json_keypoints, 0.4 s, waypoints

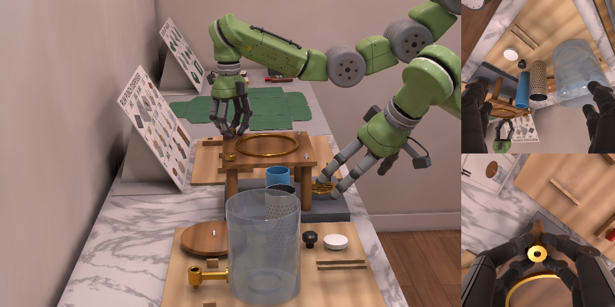R 652 -248 174, 0 1 -100, -88 -47 0, 10, tips 18 -13 147, 18 13 147, -18 14 147, -18 -13 147. L 513 273 242, 33 -47 -82, 82 57 0, 126, tips 18 74 146, 18 -74 147, -18 -74 147, -18 74 146. Base. Camera 904 1312 697, -15 -93 -35, -98 17 -4
{"right": {"points": [651.9, -249.1, 293.8, 665.1, -241.1, 173.8, 638.6, -255.4, 173.7], "thumb": [18.4, -12.7, 146.9], "index": [18.4, 13.4, 146.8], "middle": [-18.4, 13.6, 146.8], "ring": [-18.4, -13.2, 146.9]}, "left": {"points": [473.4, 329.3, 340.5, 572.6, 314.4, 242.2, 452.5, 231.3, 242.0], "thumb": [18.3, 74.0, 146.2], "index": [18.4, -74.1, 146.8], "middle": [-18.4, -74.0, 146.8], "ring": [-18.4, 73.7, 146.5]}, "base": [0.0, 0.0, 0.000]}

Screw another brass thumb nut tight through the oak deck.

{"right": {"points": [651.5, -248.3, 294.0, 661.2, -243.2, 174.1, 643.3, -252.3, 173.9], "thumb": [18.4, -5.2, 146.9], "index": [18.4, 5.3, 146.8], "middle": [-18.4, 5.4, 146.8], "ring": [-18.4, -4.6, 147.0]}, "left": {"points": [473.2, 328.6, 341.0, 572.1, 315.0, 242.2, 452.6, 231.0, 242.1], "thumb": [18.3, 73.1, 146.7], "index": [18.4, -74.0, 147.0], "middle": [-18.4, -73.9, 146.9], "ring": [-18.4, 73.8, 146.5]}, "base": [0.0, -0.5, 0.000]}
